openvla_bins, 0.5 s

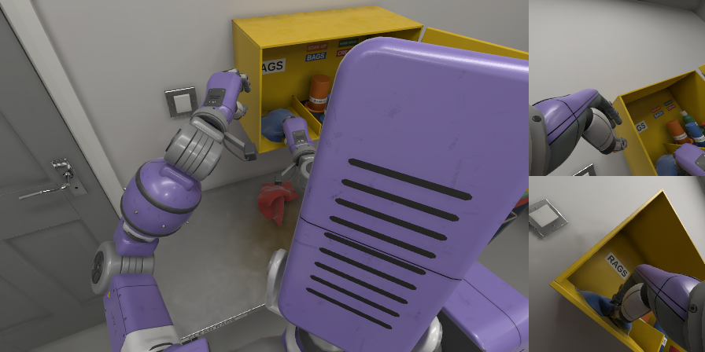R 67 -141 843, -9 -25 96, -18 -95 -26, 0, tips 13 36 125, 22 50 126, 4 49 126, -11 42 119. L -44 -167 600, 24 -15 96, -3 99 16, 25, tips 15 -26 125, 21 -66 125, 4 -67 125, -13 -66 122. Base. Camera 824, 2 -71 -70

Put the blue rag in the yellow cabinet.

128 126 126 128 128 128 73 124 84 146 130 164 138 127 154 134 127 149 131 128 128 128 128 128 128 66 128 128 128 128 128 128 128 128 128 128 128 128 128 128 128
